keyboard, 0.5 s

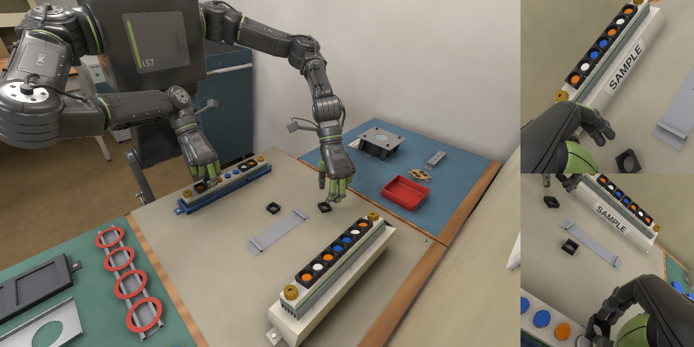R -142 437 548, 0 100 1, 64 1 -77, 19, tips 15 32 123, 23 65 126, 5 67 126, -10 43 56, -22 42 51. L 191 455 508, 0 100 -1, -26 1 97, 40, tips 15 -19 124, 24 -74 125, 6 -74 125, -10 -40 66, -21 -40 59. Base. Camera 520, 1 61 79, 100 -1 0

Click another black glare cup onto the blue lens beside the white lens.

R> a3 f7 w13 x15 thumb -1 -1 0 L> d5 f15 s3
